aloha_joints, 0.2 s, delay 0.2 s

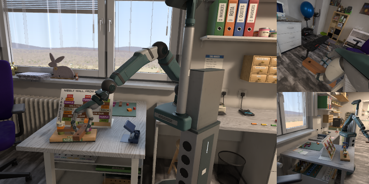R joints -84 36 90 10 38, 100 686 982, -35 25 -90, 58 81 0, 26, tips 15 25 124, 24 67 125, 7 64 125. Torso joints 613. Base. Camera -622 975 1341, 74 -63 -23, -64 -77 4
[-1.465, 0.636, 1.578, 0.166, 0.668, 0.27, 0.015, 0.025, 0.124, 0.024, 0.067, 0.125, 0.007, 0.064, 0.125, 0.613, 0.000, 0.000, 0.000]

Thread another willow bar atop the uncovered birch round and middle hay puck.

[-1.466, 0.635, 1.579, 0.165, 0.669, 0.11, 0.017, 0.041, 0.120, 0.023, 0.062, 0.124, 0.005, 0.056, 0.121, 0.613, -0.009, 0.000, -0.029]
